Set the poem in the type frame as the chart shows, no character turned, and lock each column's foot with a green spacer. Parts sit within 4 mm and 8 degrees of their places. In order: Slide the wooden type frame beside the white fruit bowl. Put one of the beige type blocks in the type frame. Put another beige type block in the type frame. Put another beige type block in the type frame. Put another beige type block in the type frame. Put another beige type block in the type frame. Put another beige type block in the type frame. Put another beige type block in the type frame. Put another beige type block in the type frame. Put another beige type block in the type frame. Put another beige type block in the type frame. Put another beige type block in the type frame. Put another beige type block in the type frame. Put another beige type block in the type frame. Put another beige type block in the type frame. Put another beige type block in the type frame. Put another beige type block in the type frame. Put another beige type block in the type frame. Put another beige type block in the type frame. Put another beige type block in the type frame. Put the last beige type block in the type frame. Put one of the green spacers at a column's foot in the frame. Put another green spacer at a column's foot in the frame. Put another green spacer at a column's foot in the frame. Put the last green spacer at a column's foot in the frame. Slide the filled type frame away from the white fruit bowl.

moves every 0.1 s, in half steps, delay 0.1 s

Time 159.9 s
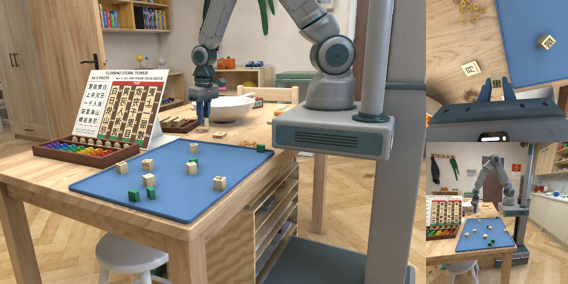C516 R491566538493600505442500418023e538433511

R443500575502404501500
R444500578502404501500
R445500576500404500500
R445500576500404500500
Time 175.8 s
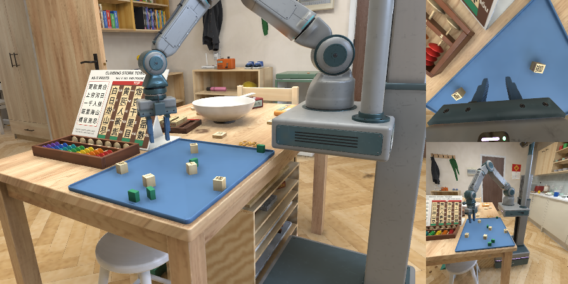C516 R456568483500600500589500545038e518454512

R418508411500458500500
R424510421500460500500
R438514437499468502500
R455516454499476502500
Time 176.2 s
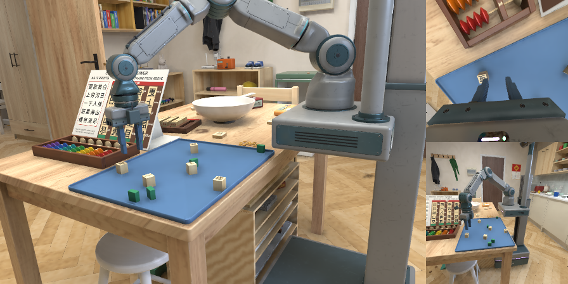C516 R441570466501600500573499568038e508469503

R473514473499486502500
R487506489499494502500
hold
hold
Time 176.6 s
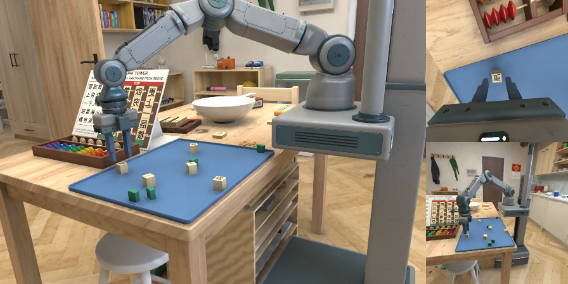C516 R437572462500600500568500573038e506474500

hold
hold
R502516501
R503532499500498500500
R503538499
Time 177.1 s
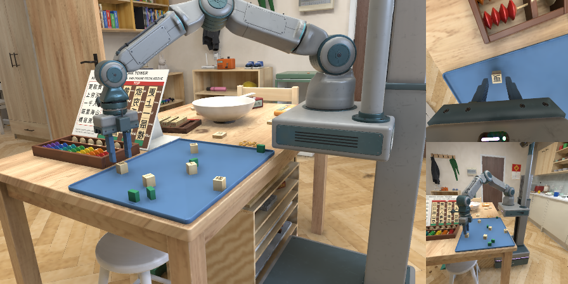C516 R437575462500600500568500573038e505476500

R500530500
R500518500
hold
hold
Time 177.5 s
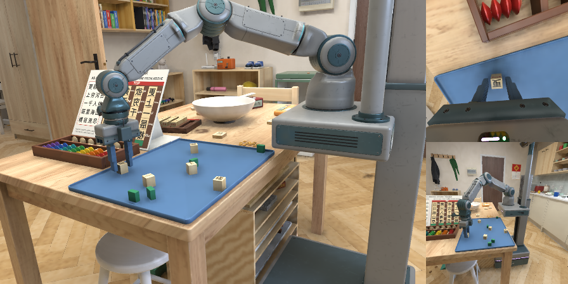C516 R437580462500600500568500574038e504478500

hold
hold
R500500500500500500478
hold
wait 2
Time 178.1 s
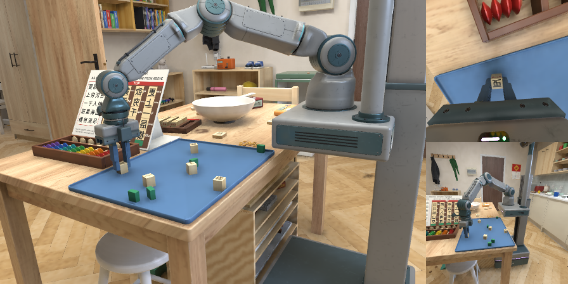C516 R437580462500600500568500574023e504478500

R501488503
R501468503
R503450503500504500490
R508446503500508500500
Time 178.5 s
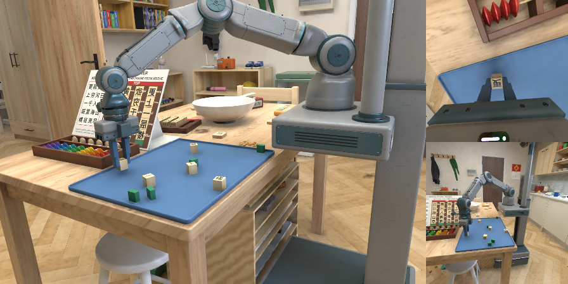C516 R437576462500600500568500573023e505476500

R517452511500516500500
R531462520501530498500
R549476535501550498500
R563488548500568500500
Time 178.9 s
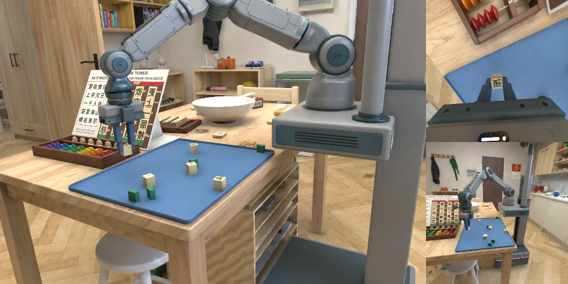C516 R442567465500600500579500561023e509467502

R576496560498580499500
R582498568498588499500e550428510
R582500574498592499500
R578498579500594500500
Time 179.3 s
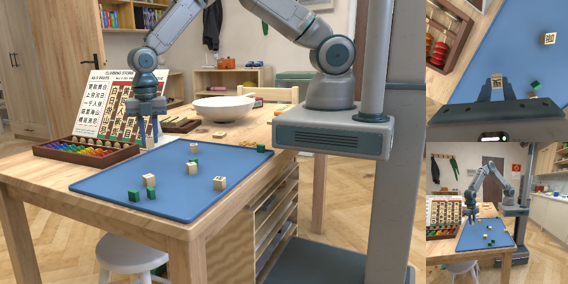C516 R460566480500600500600500498023e521449506

R574500584501594498500
R568500588501594498500
R562500593501594498500
R556498597498594499500
